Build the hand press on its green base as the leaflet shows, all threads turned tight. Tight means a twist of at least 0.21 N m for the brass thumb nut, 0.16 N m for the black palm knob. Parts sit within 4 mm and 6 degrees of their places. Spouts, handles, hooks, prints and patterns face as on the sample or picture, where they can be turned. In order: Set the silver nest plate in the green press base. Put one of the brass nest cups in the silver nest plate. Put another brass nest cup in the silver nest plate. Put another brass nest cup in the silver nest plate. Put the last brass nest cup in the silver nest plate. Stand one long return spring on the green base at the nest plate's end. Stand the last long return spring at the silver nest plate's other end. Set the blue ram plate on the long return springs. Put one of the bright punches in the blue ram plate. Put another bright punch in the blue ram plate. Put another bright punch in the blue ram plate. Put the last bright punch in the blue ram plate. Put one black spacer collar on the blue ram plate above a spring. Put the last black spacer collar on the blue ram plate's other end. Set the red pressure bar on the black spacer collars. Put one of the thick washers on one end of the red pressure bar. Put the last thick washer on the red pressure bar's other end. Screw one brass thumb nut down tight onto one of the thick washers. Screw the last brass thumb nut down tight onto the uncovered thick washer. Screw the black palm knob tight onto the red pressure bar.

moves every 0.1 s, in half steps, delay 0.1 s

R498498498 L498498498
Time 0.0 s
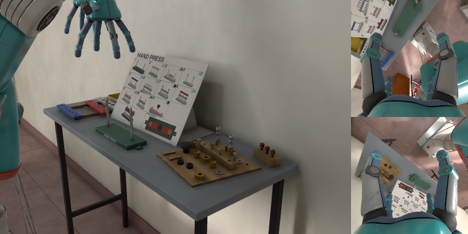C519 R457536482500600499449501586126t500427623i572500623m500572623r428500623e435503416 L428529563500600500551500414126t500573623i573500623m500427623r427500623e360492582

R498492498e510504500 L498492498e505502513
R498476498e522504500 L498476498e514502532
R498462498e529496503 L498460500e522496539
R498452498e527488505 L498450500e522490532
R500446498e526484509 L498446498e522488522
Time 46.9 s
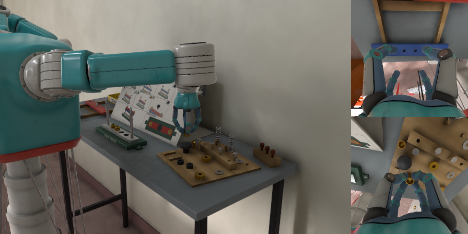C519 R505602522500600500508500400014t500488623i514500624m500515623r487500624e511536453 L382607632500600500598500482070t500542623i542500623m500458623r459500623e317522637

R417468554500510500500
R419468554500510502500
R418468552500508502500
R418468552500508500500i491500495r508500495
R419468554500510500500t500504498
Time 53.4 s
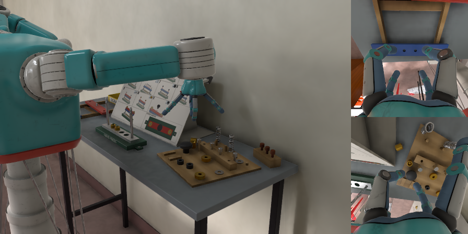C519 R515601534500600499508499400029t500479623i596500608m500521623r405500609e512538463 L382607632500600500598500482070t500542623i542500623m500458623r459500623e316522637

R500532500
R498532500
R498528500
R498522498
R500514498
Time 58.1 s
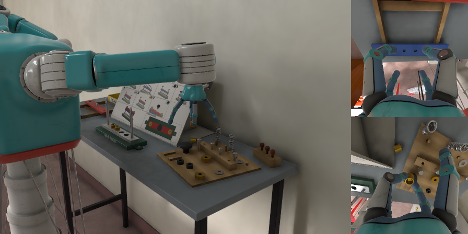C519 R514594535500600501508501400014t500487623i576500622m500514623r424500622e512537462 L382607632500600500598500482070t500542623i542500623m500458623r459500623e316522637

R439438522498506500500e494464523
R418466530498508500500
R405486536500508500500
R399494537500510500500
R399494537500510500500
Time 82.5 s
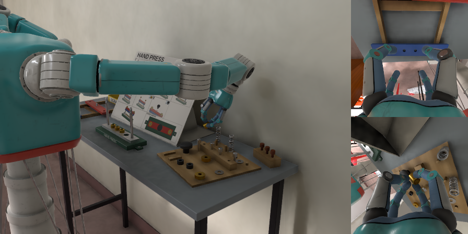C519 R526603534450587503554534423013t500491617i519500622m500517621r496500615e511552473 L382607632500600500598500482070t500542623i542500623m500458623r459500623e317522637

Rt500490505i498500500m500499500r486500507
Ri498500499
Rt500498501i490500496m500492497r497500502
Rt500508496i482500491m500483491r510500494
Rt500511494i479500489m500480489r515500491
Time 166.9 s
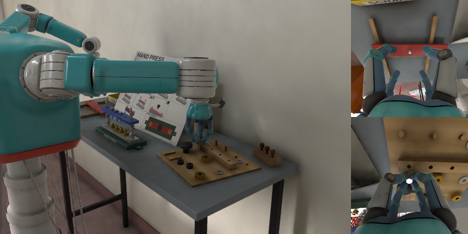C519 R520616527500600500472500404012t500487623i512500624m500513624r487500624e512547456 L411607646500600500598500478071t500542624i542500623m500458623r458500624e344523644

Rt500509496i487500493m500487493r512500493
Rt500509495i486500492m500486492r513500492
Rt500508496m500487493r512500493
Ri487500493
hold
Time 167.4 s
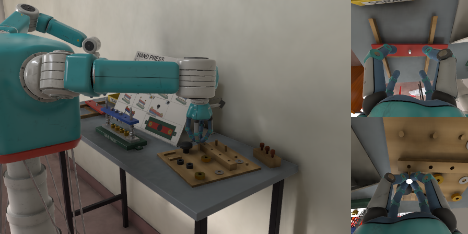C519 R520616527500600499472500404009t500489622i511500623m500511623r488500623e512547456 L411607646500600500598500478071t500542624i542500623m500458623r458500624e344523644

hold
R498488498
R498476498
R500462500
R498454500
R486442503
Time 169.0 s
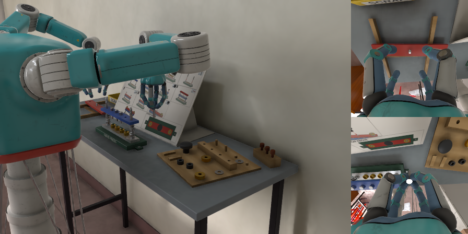C519 R475589546500600500483500402009t500489622i511500623m500511623r488500623e509535479 L411607646500600500598500478071t500542624i542500623m500458623r458500624e344523644

R407482536500494500500
R416488532500494500500
R429496525500496502500
R454504517500498502500
R477508508500498500500
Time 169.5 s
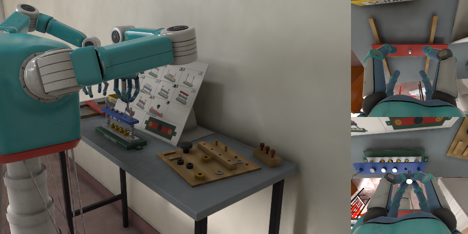C519 R457589553500600500486500401009t500489622i511500623m500511623r488500623e502534496 L411607646500600500598500478071t500542624i542500623m500458623r458500624e344523644

R490506502
hold
hold
hold
hold
R500508500
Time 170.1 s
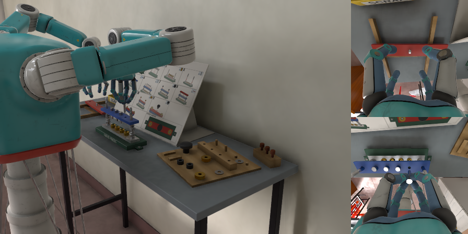C519 R456590553500600500487500401009t500489622i511500623m500511623r488500623e502534497 L411607646500600500598500478071t500542624i542500623m500458623r458500624e344523644

R500516500
R500516500
R500514500
R498512500
R498512498
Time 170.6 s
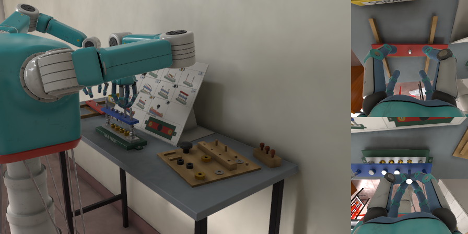C519 R456594554500600500487500401009t500489622i511500623m500511623r488500623e502537498 L411607646500600500598500478071t500542624i542500623m500458623r458500624e344523644

R500516498
R500522500
R498524500
R498522498
R500516498
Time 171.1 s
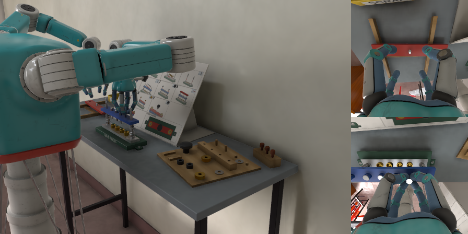C519 R456600554500600500487499401009t500489622i511500623m500511623r488500622e502541498 L411607646500600500598500478071t500542624i542500623m500458623r458500624e344523644

R500510498
hold
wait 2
Rt500504498i493500496m500494497r506500497
Rt500501500i499500500m500499500r501500500
Rt500498500i502500500m500501500r499500500
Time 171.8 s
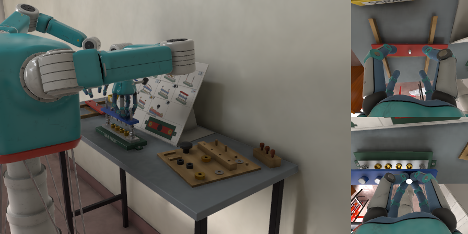C519 R456602554500600500487500401011t500488623i511500623m500512623r487500623e502542498 L411607646500600500598500478071t500542624i542500623m500458623r458500624e344523644

Rt500497500i503500500m500503500r497500500
Rt500496499i504500499m500504499r496500499
Ri503500500
Rt500498500i503500500m500503500r498500500
hold
R498494498t500499501i502500500r499500501
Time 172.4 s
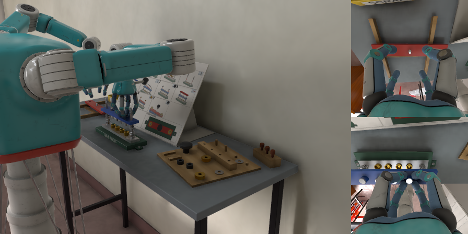C519 R456602554500600500487500401020t500483622i516500623m500516623r483500623e502542498 L411607646500600500598500478071t500542624i542500623m500458623r458500624e344523644

R498484498
R500466498
R500448498
R510438488
R527434470500498500500
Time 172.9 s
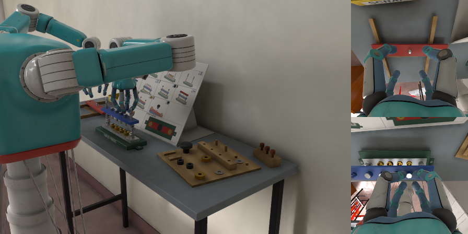C519 R457594553500600500487500401021t500483623i517500623m500517623r482500623e503536496 L411607646500600500598500478071t500542624i542500623m500458623r458500624e344523644

R546454451500496500500t500495500i505500500m500506500r495500500e526468434
R559492436500496500500
R564520431500496500500
R566530431
R567532433500496500500
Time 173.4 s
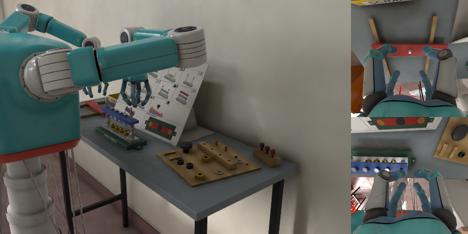C519 R473591536500600500490500400031t500478623i522500623m500522623r478500623e510534473 L411607646500600500598500478071t500542624i542500623m500458623r458500624e344523644

R565532433
R565532433500496498500
R564534431500496498500
R566534431500496500500
R567532433
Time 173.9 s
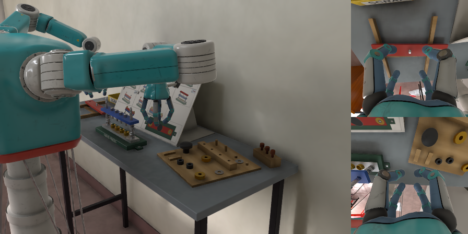C519 R490600519500600500494500400032t500478623i522500623m500523623r478500623e511538447 L411607646500600500598500478071t500542624i542500623m500458623r458500624e344523644

R565532433500498500500
R565534433500496498500e480496428
R560534440500496498500e481492441
R549534448
R534530463500498500500
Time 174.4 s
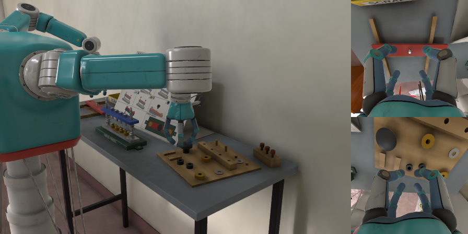C519 R507610501500600500497500400032t500478623i522500623m500523623r478500623e505538430 L411607646500600500598500478071t500542624i542500623m500458623r458500624e344524644

R519522480
R509514492
R502504498
hold
hold
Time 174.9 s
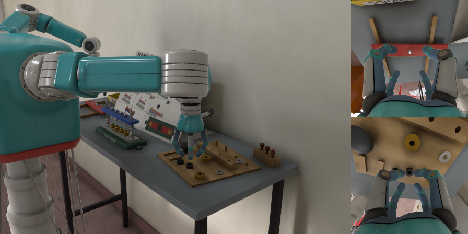C519 R511615497500600500497500400032t500478623i522500623m500523623r478500623e505539428 L411607646500600500598500478071t500542624i542500623m500458623r458500624e344523644

hold
hold
R498508498
R498522498
R498528498
R498528500
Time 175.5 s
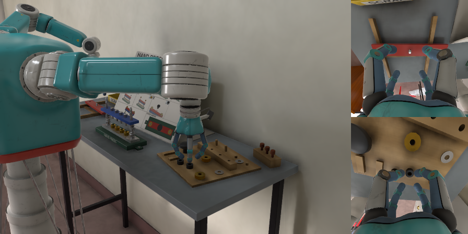C519 R511619497500600500497500400032t500478623i522500623m500523623r478500623e505541428 L411607646500600500598500478071t500542624i542500623m500458623r458500624e344523644

R498524500
R500518498
R500510498
hold
hold
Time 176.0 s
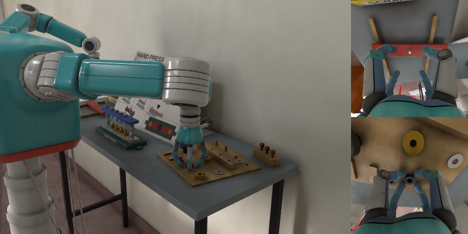C519 R511624497500600500497500400032t500478623i522500623m500523623r478500623e506544429 L411607646500600500598500478071t500542624i542500623m500458623r458500624e344523644

Rt500504500i496500500m500497500r505500500
Rt500511500i489500500m500489500r512500500
Rt500511500i489500500r511500500
Rt500503499i496500499m500496499r505500498
Rt500505497i491500496m500492496r509500495
Rt500509495i487500493m500487493r514500492
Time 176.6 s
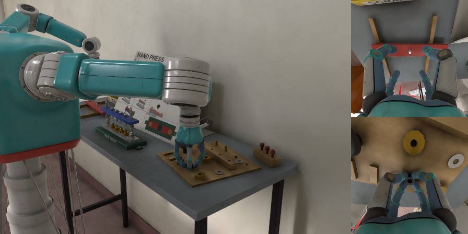C519 R510623497500600500497500400017t500486623i515500623m500516623r485500623e506544429 L411607646500600500598500478071t500542624i542500623m500458623r458500624e344523644

Ri487500493
hold
Rr512500494
hold
hold
R498486500
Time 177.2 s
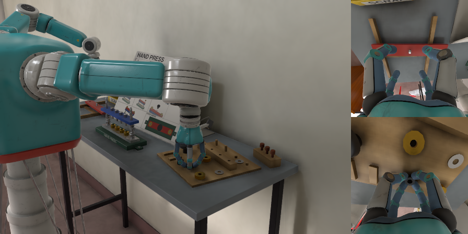C519 R510624497500600500497500400015t500487623i514500623m500515622r486500623e506544429 L411607646500600500598500478071t500542624i542500623m500458623r458500624e344523644

R498474500
R496458501
R491444506
R476434525
R459434542500502500500
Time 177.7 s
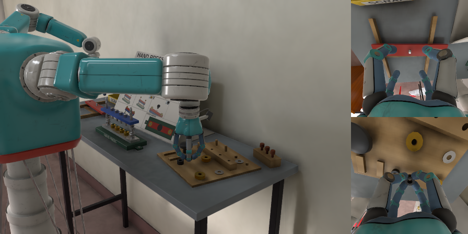C519 R509613498500600500497500400015t500487623i514500623m500515622r486500623e505539429 L411606646500600500598500478071t500542624i542500623m500458623r458500624e344523644

R446444557
R437456565500502500500e521496567
R432464570500504500500e521498579
R432466572e517498590
R432466572500502502500e511498593
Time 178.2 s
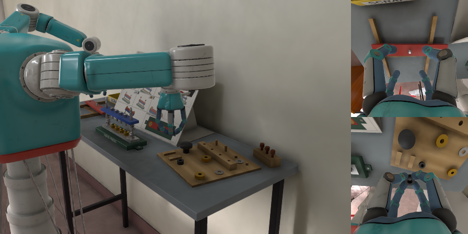C519 R491600518500600500495500400015t500487623i514500623m500515622r486500623e511538448 L411607646500600500598500478071t500542624i542500623m500458623r458500624e344523644

R434466569500502502500e505494593
R434468569500502500500
R432468572500502500500
R432466572500504500500
R432466570
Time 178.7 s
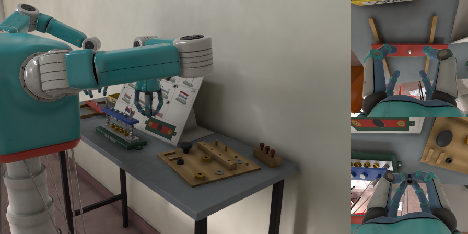C519 R475592536500600500493500400015t500487623i514500623m500515622r486500623e510535476 L411607646500600500598500478071t500542624i542500623m500458623r458500624e344523644

R434466569502502500500
R434466569
R432468570500502500500
R432468570500504500500
R432466570
